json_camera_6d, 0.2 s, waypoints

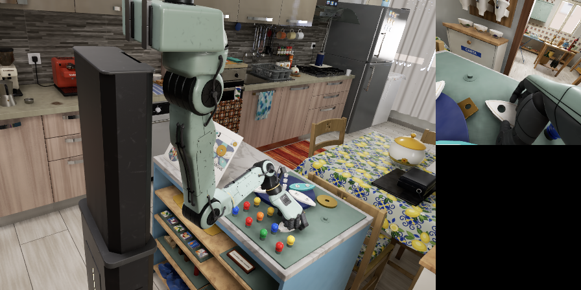R 300 319 1273, 14 80 59, 61 40 -69, 28, tips 21 23 131, 22 89 132, 8 52 88, -13 49 78. Base. Camera 812, 11 -90 -43
{"arm": {"position": [0.300, 0.319, 1.273], "rotation": [0.780, -0.457, 0.428, 0.610, 0.398, -0.685], "gripper": 0.028, "thumb": [0.021, 0.023, 0.131], "index": [0.022, 0.089, 0.132], "middle": [0.008, 0.052, 0.088], "ring": [-0.013, 0.049, 0.078]}, "base": [0.000, 0.000, 0.000]}

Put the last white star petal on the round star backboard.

{"arm": {"position": [0.300, 0.315, 1.271], "rotation": [0.780, -0.456, 0.429, 0.610, 0.399, -0.685], "gripper": 0.013, "thumb": [0.021, 0.025, 0.131], "index": [0.022, 0.085, 0.131], "middle": [0.008, 0.052, 0.085], "ring": [-0.013, 0.049, 0.075]}, "base": [0.000, 0.000, 0.000]}
